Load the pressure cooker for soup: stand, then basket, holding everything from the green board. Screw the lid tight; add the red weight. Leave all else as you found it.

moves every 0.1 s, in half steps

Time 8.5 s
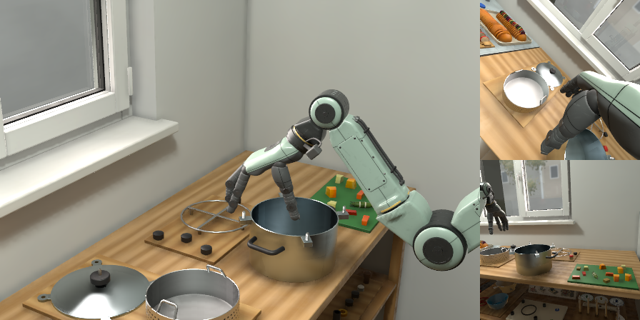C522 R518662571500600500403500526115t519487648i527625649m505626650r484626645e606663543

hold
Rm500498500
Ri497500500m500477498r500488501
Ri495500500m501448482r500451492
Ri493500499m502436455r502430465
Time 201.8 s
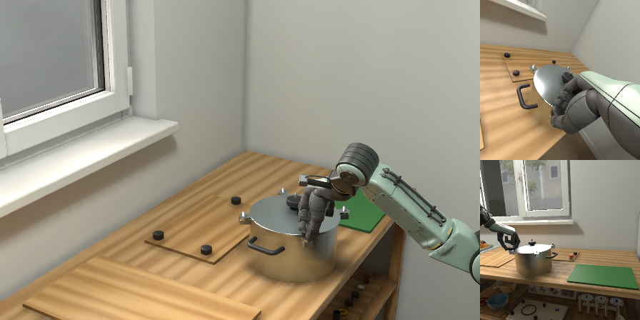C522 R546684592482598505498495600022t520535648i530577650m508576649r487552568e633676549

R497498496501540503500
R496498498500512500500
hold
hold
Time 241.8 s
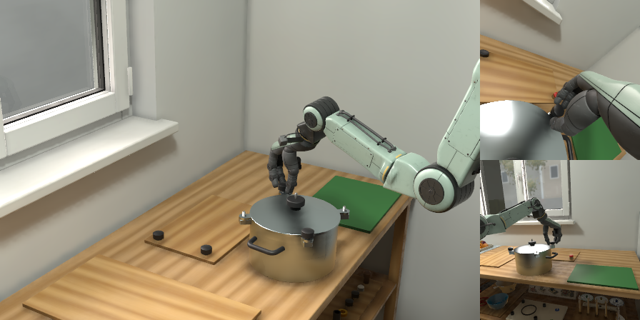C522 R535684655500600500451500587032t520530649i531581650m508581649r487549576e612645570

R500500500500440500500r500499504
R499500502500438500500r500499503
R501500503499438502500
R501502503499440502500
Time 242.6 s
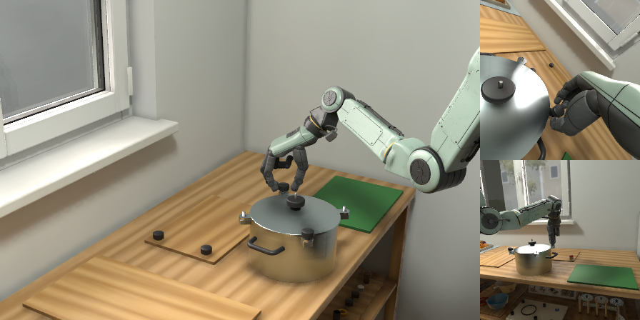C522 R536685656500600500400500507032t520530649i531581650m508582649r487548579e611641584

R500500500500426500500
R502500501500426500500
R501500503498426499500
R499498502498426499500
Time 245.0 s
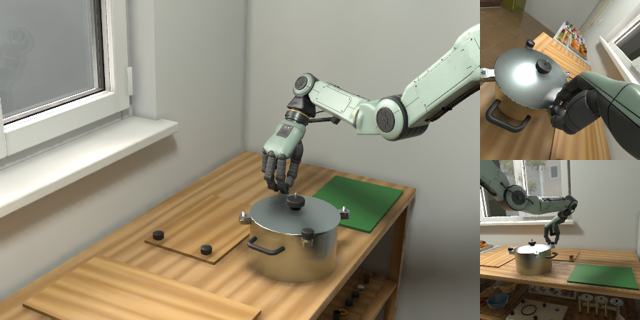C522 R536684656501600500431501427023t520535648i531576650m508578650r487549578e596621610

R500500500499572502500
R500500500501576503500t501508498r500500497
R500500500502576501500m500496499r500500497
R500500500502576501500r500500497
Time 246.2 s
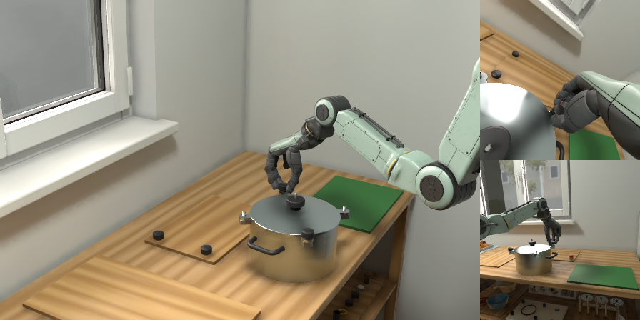C522 R535685655500600500432500573022t520536649i531576649m508577650r487551568e614645573

R500500500500562500500
R499500502500562500500
R501500503501562498500
R502498501501562498500
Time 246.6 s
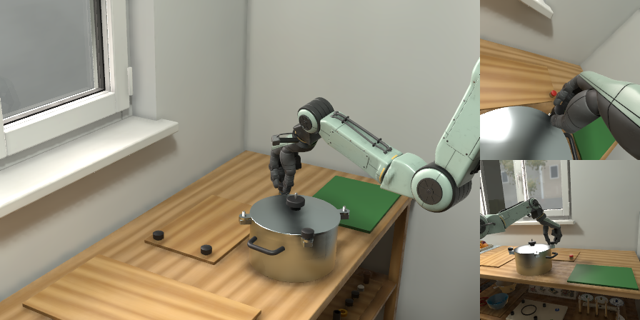C522 R535684655500600500473500596022t520536649i531576649m508577649r487552568e611645570

R502500501500566500500
R502500501500568500500
R502498501500572500500
R502500501498574499500
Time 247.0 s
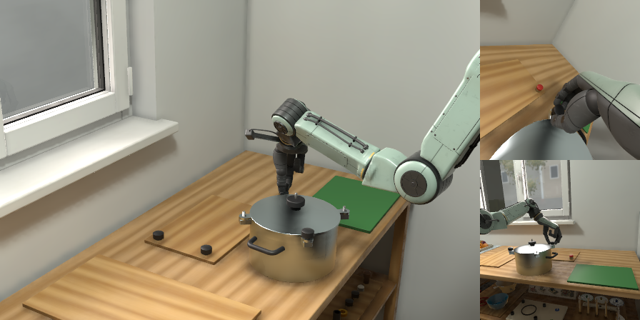C522 R535685655499600500526500597022t520536649i531576649m508577649r487552568e601642573

R502500501499576497500
R502498501499576497500
R502500501500576500500
R502500501500576500500
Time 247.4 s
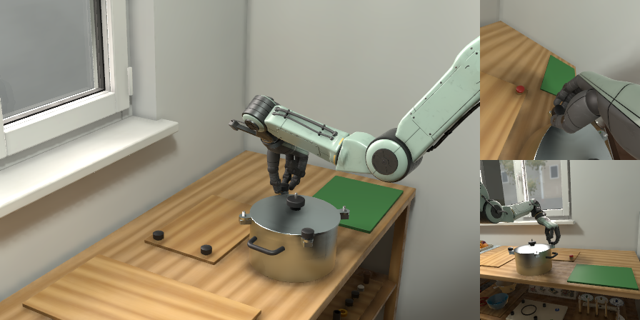C522 R535685656500600501575500566021t520536649i531576649m508577649r487552568e587633581

R502498501498576499500t499509497r499500499
R502498501498556499500
R503498499498524499500
hold
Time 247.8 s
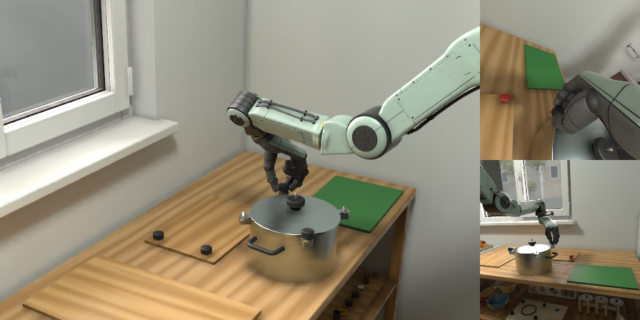C522 R535685656501600501592499538022t519535648i531575649m508577649r486552567e577623589

R503498499499500502500
hold
R501498498500500500500
hold
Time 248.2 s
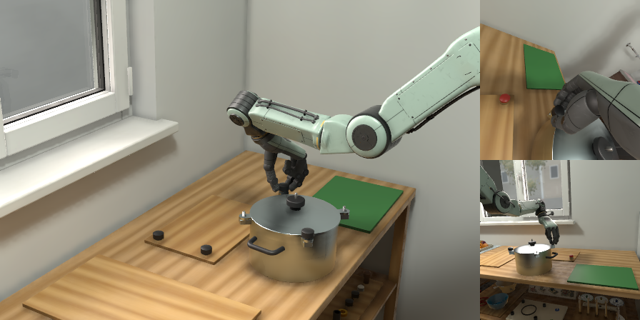C522 R535685656501600501593499538022t519536648i531575649m508577649r486552567e577623589

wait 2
Rt501509498i499498500
R503498499499498502500t500505499i500499500m500498499
R501498498499494502500t500501500i500499500m500499500
R501500498499490502500t499500500i500500499m500501500
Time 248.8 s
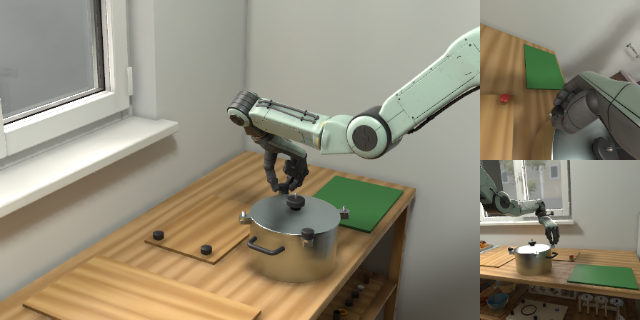C522 R535684656501600501592499539023t519535649i531576650m508577649r486552567e577623589

R501500498499488502500t500499500i500501500
R501500498499476502500i500501500m500502500
R500500500499454502500t499499500i500502500
R500500500500438500500t499498500i500503500m500503500
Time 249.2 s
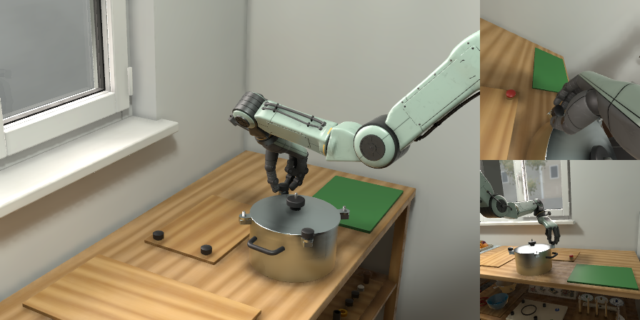C522 R535684656500600500582500557026t520533649i531577649m508579650r486552567e582629585

R501500498500430500500i500502500
R501500498500426500500m500501500
R500500500502426501500i500501500r500498505
R500502500502426501500t500499500m500501500r501497507
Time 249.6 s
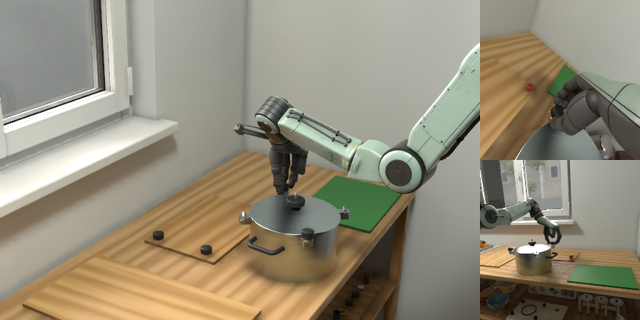C522 R535684655501600500541500591030t519531649i531579650m508581650r486551568e595639576

R500502500500426500500i500502500r501498509
R501500498499428502500r500499507
R500500500501430503500r500500505
R500500500501432503500r500500503
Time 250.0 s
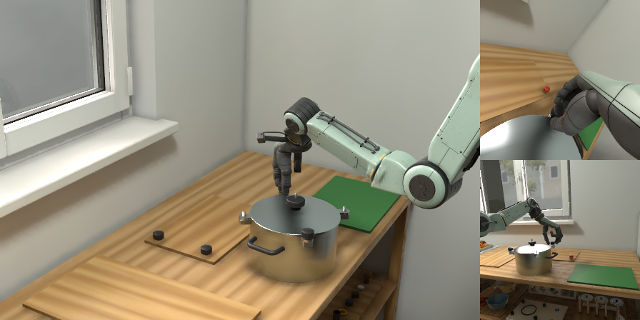C522 R535684655501600500486500599032t519531649i531581650m508582650r486549578e607644571

R500500500499436502500
R500500500499438502500
R500500500499438502500
R500500500499440502500
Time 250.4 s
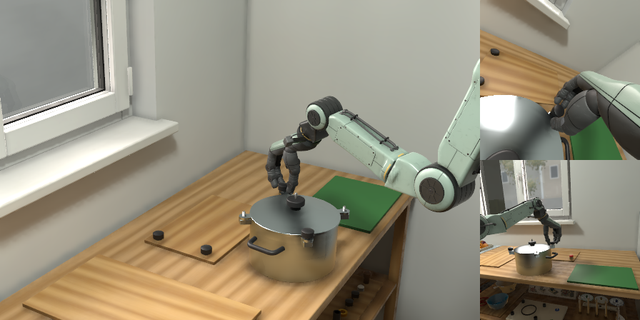C522 R535685655501600500441500581032t519531649i531581650m508582650r487549579e613645571

R499500502499440502500
R501500503499438502500
R501500503499438502500
R500500500500436500500
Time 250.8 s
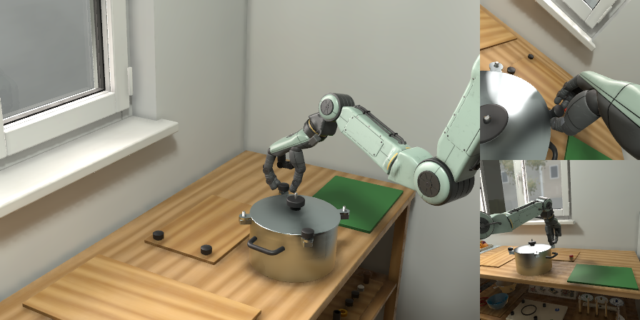C522 R535685656500600501411500546032t519531649i531581650m508582650r487549579e613644577

R500500500500434500500
R499500502498432499500
R501498503498428499500
R501498503498426499500
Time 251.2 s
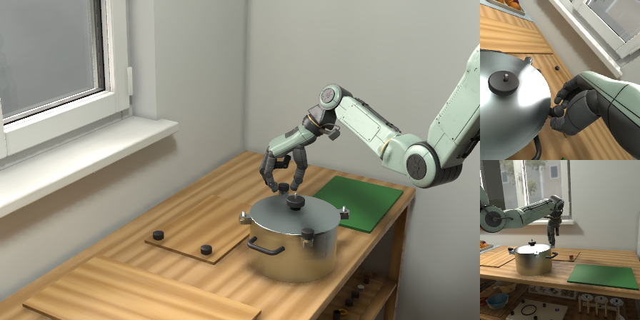C522 R535684656500600501400500494032t519531649i531581650m508582650r487549579e609638589

R499500502498426499500
R500500500498426499500
R500498500498428499500
R500498500498430499500
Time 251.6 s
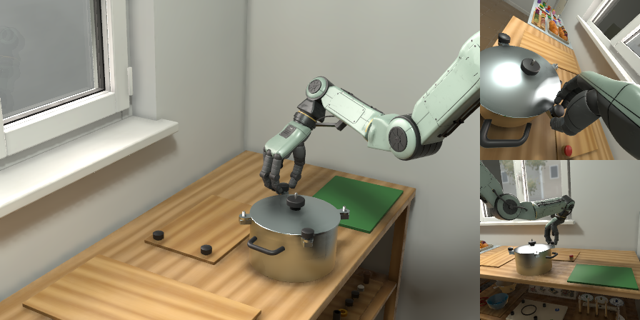C522 R535685656500600501419500442032t519531649i531581650m508582650r487549579e601628603

R499498502498432499500
R499500502500436500500
R498498499500442500500
R499498497501448498500
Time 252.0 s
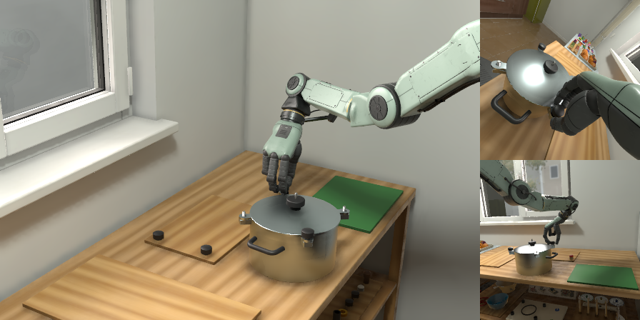C522 R535685656499600500456500410032t519531649i531581650m508582650r487549579e591613615

R500498500501466498500
hold
hold
hold
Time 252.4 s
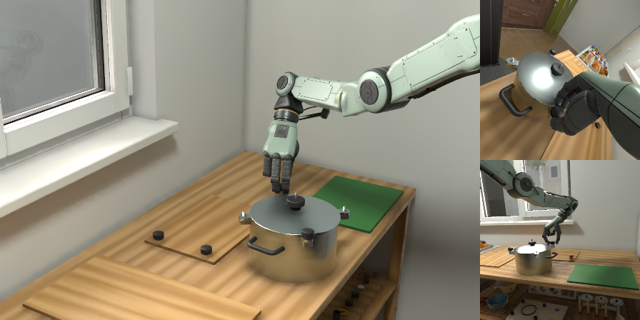C522 R535684656500600500470500405032t519531649i531581650m508582650r487549579e587607618

R500500500500502500500t501503500i499498500m500498500
R500500500500506500500t501506500i499496500m500495500
R500500500500508500500
R500500500500510500500t500505500i500496500m500495500
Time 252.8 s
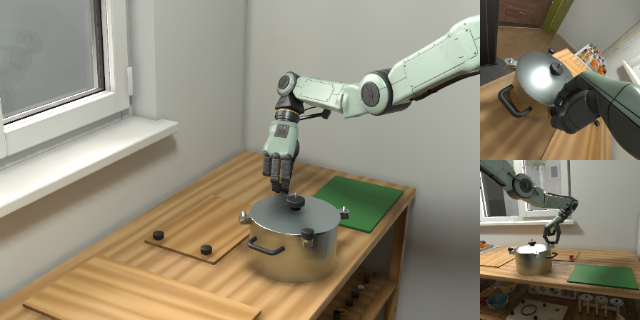C522 R535684656500600500467500406025t520534649i530578650m508578650r487549579e588609617

R500500500500518500500t500499500i500496500m499500500
R500500500500530500500t500503499i500499500m500499499
R500500500500546500500t501508498i500499499m500497499r500500498
R502500501500558500500t502512497i499498499m500495498r500500496
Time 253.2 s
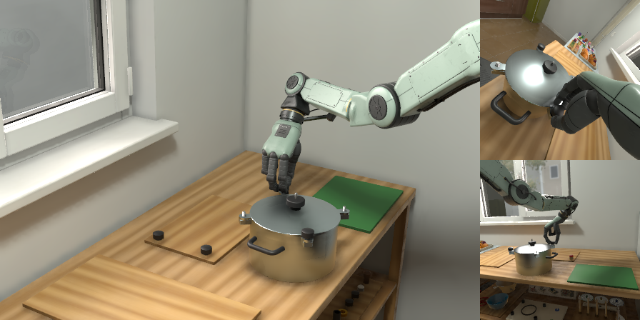C522 R535684656501600500446501416024t519535649i531578650m508577650r487549579e593617612

R502500501500566500500t502509498m500496499
R501500498501572503500t502509498i499496499r500500497
R501500498501576503500r500500497
R499500497500576500500r500500497
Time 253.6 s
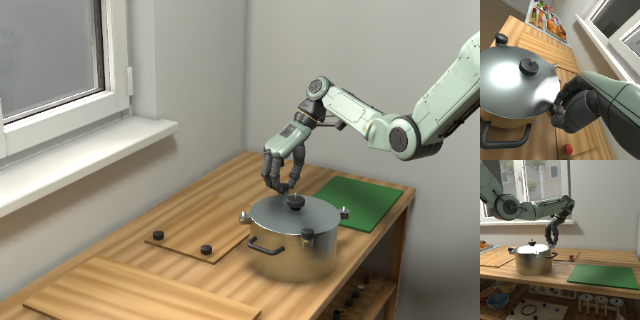C522 R535684656500600500410500456022t519536649i530578650m508577650r487549574e604631600

R499500497500576500500r500501497
R498500499502576501500r500501497
R498500499502574501500
R498498499502572501500r500501497
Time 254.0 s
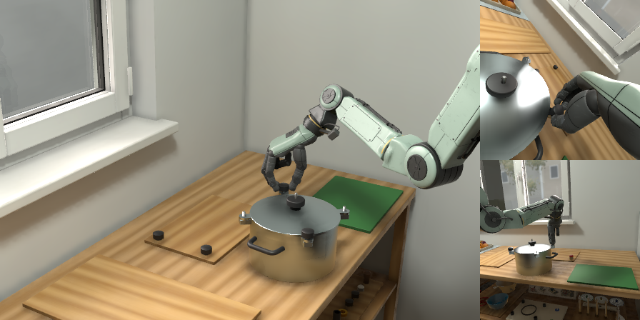C522 R536684656500600500401500513022t519536649i530578650m508577650r487550571e611641585

R498500499500570500500
R498500499500566500500
R498498499503564499500r500501498
R498498499503562499500
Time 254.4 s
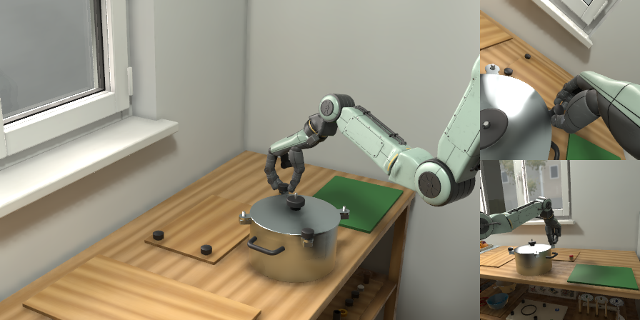C522 R536684655500600500420500560022t519536649i530578650m508577650r487551568e614645574

R497500501501560498500
R497500501501560498500
R497498501501562498500
R497498501501562498500
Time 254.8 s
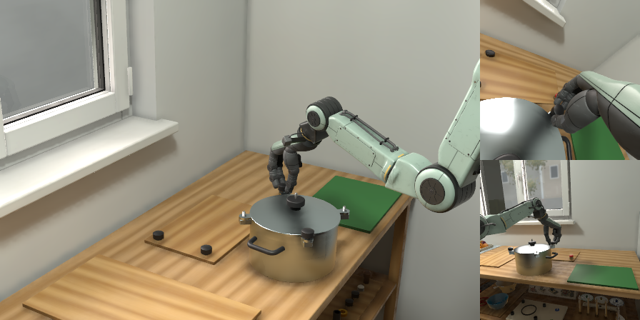C522 R535685655499600500456500590022t519536649i530578650m508577650r487551567e612645570

R497498501501564498500
R497498501501566498500
R497498501501568498500
R496498503499570497500
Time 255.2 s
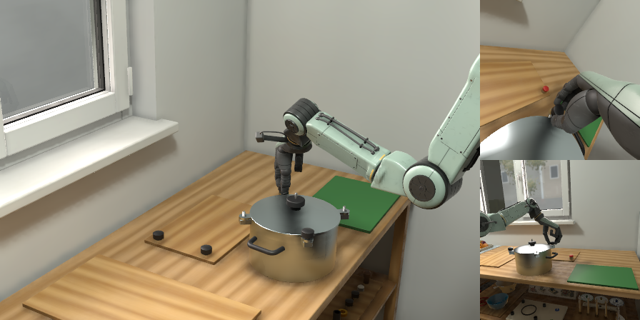C522 R535685655499600500505500600022t519536649i530578650m508577650r487551567e605643572

R498498504499574497500
R498498504499576497500
R499498502499576497500
R499498502499576497500
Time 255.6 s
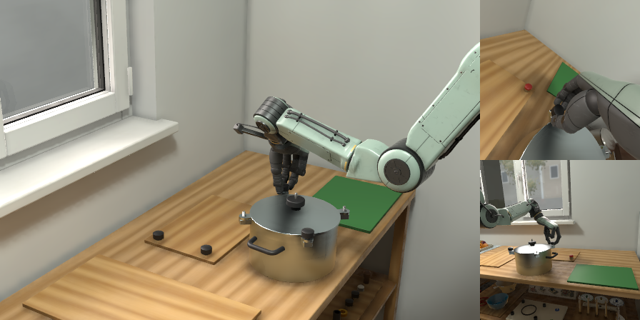C522 R535685655499600500558500581022t519536649i530577650m508577650r487551567e591636578

R498498504499578497500t503510497
R499498502498578499500
R501496503498556499500
R501496503497524496500
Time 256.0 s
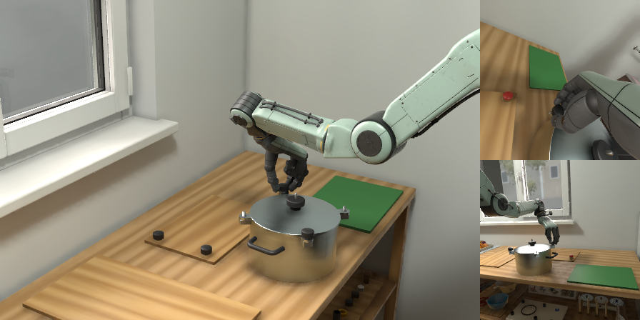C522 R535685656499600501591500541022t519536648i530578649m508577650r487551567e579625588

R502496501499506497500
hold
R501498503498500499500t503509498
R501498503498498499500t501504499i500498499m500498499
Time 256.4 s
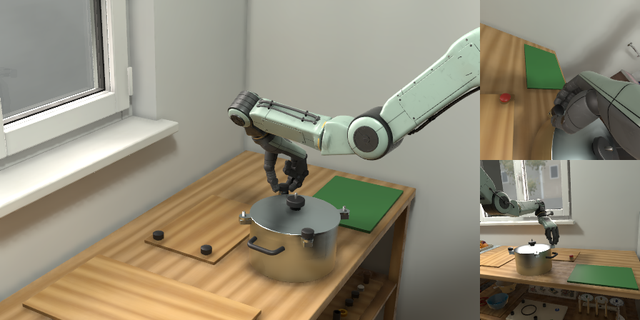C522 R535685655500600501592500538022t520536648i530578649m508576650r487551567e578623589

R501496503498494499500t499500500i500501500m500501500
R499498502498490499500t500499500
R500498500498488499500i500501500m500501500
R500498500500474500500t500499500i500501500m500501500
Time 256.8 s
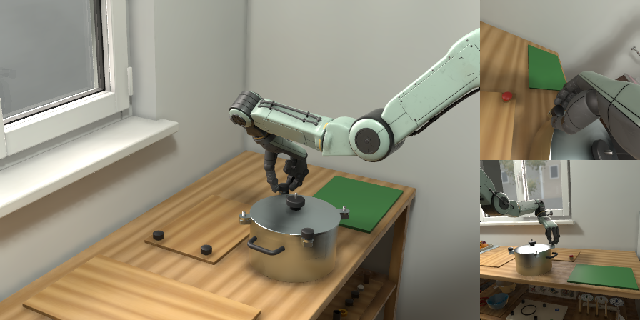C522 R535684656500600500590500544025t519534649i530579649m508578650r487551567e579625588

R500500500500452500500t500499500i500502500m500502500
R501500498500436500500t500498500m500503500
R501500498500430500500i500501500
R503500499500428500500r500499501
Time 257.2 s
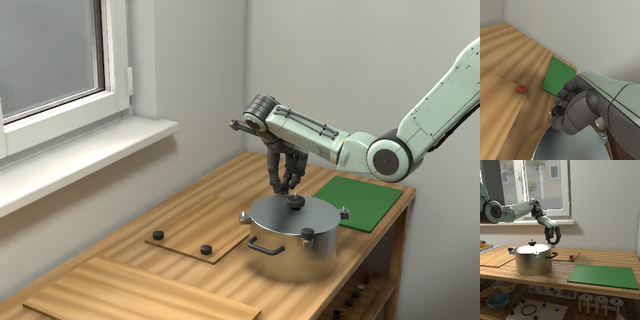C522 R535684656500600500562500578029t519532649i531580649m508581650r487551567e589634580

R503500499500426500500t500499500r500498506
R501502498500426500500
R500502500502426501500i500501500r500499507
R500500500501428503500r500499507
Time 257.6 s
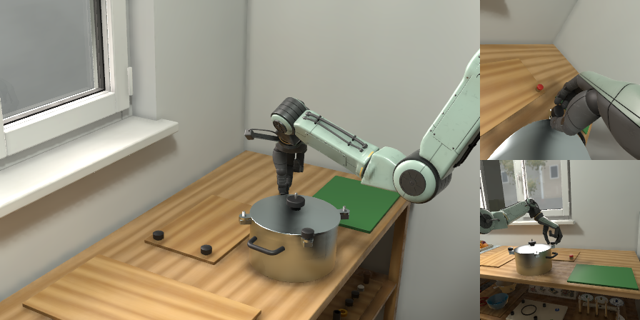C522 R535684656501600500510500600030t519531649i531581649m508581650r487549573e603642573

R503500499499432502500r500499506
R502502501500434500500
R502502501500436500500
R500502500499440502500r500500501
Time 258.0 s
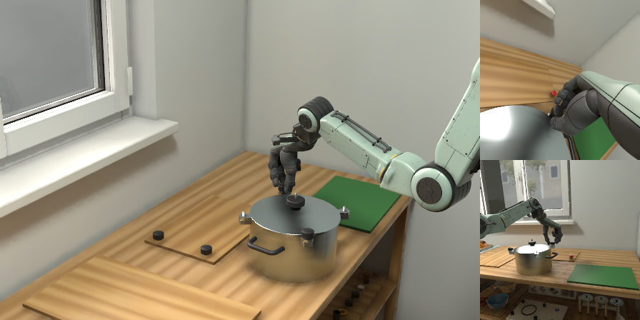C522 R535684656501600501460500592031t519531649i531581649m508581650r487548579e611645571

R500502500499440502500
R500500500499438502500
R500500500499438502500
R502502501497440501500
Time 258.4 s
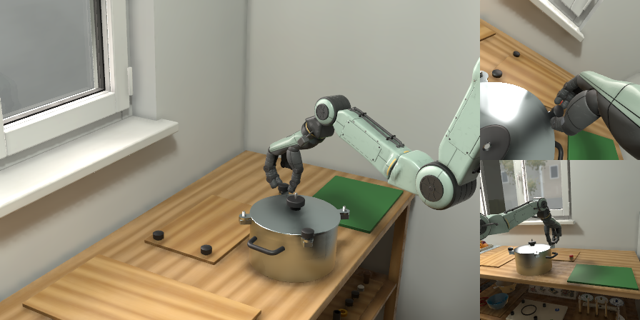C522 R535684655500600501423499563031t519531649i531581649m508581650r487548580e614645574

R501502503498438499500
R499500502498436499500
R500500500498434499500
R502500501498430499500
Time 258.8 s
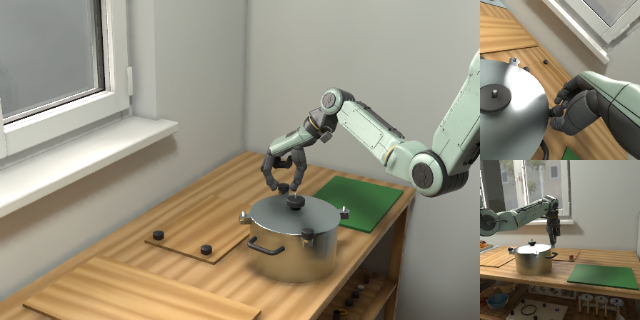C522 R535684656501600501402500519031t519531649i531581649m508581650r487548580e611641583

R501500503497428501500
R499500502497426501500
R500500500498426499500
R500500500498426499500
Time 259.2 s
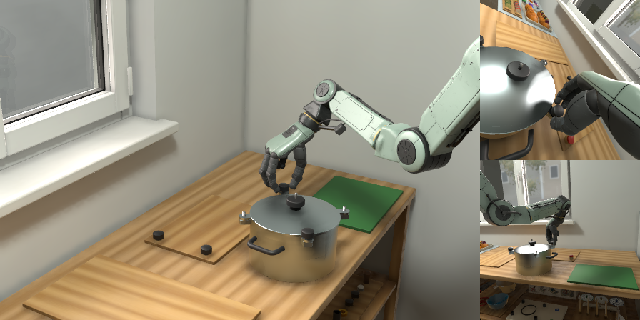C522 R535685656500600501407500464031t519531649i531581649m508581650r487548580e605633597

R500498500498426499500
R500498500501430498500
R498498499501432498500
R500500500498438499500
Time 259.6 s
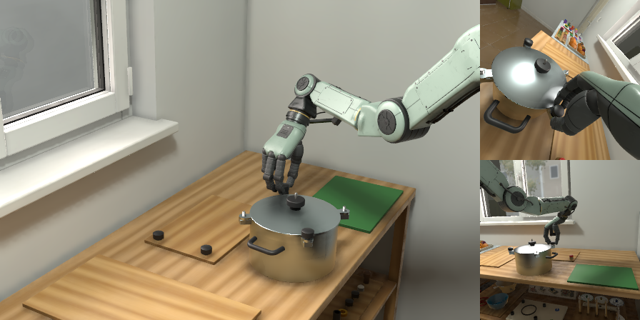C522 R535685656500600501439500421031t519531649i531581649m508581650r487548580e595620610

R499498502498444499500
R500498500500450500500
R500498500500470500500
hold
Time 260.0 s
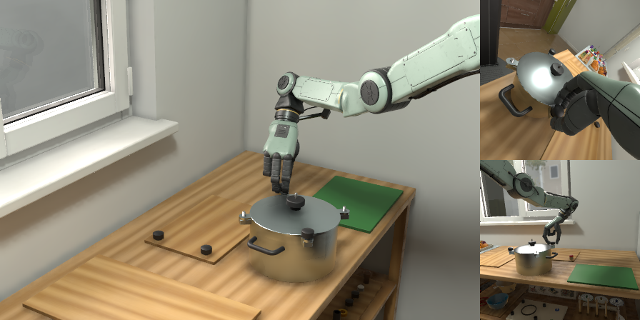C522 R535684656499600500470500405031t519531649i531581649m508581650r487548580e587607618

R500498500501500498500
R500498500
hold
Rt500502500m500498500
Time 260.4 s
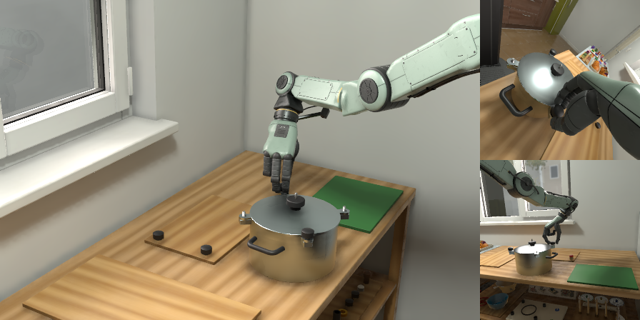C522 R535684656500600500470500405031t519531649i531581649m508581650r487548580e586607618

R500502500500504500500t500505500i500497500m500495500
R500502500500506500500m500495500
R500500500500508500500t500505500i500497500m500495500
R500500500500510500500t500499500i500497501m500499500
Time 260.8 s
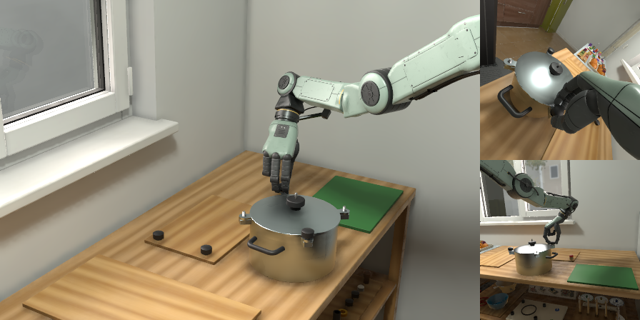C522 R535684656500600500465500406024t519535649i531579650m508577651r487548580e587608617

R501500498500518500500i500496501
R500500500500530500500t501502499i500501500m500498499
R500500500500546500500t501508499i500500499m500496499r500500499
R502500501500558500500t502511498i500499499m500495498r500500496
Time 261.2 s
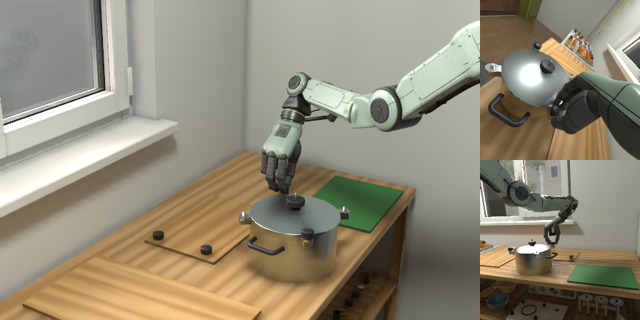C522 R535684656501600500441501419023t519535649i531578650m508577650r487548579e593616613

R503500499501566503500t502512497i499496499m499494498
R501500498501572503500r500500496
R501500498500576500500i499495499r500500497
R499500497500576500500m500494498r500500497
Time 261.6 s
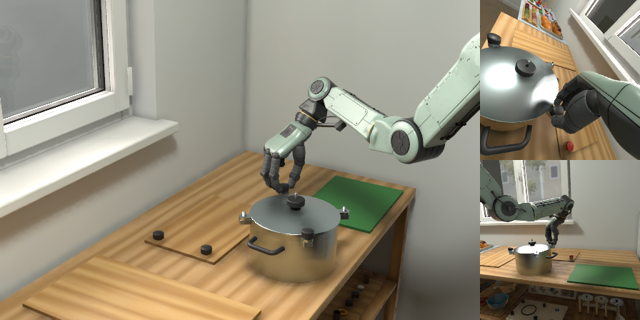C522 R535684656501600500407501462022t519536648i530578650m508576650r487548574e603631600

R499500497502578501500r500500497
R499500497502578501500r500501497
R499500497502574501500
R499500497502572501500r500501497
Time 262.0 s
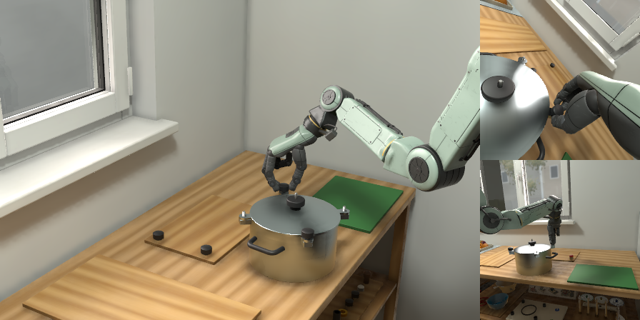C522 R535685656500600500402501519021t519536648i530577650m508576650r487549571e611640585

R499500497502570501500
R498498499502566501500
R498498499500564500500r500501498
R496500498500562500500
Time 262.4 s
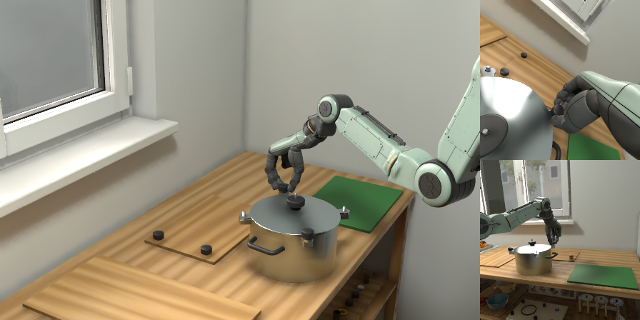C522 R536685656500600499424501565022t519536648i530577650m508576650r487550568e614644575

R496500498503562499500
R498498499503562499500
R497498501501562498500
R496500500501562498500
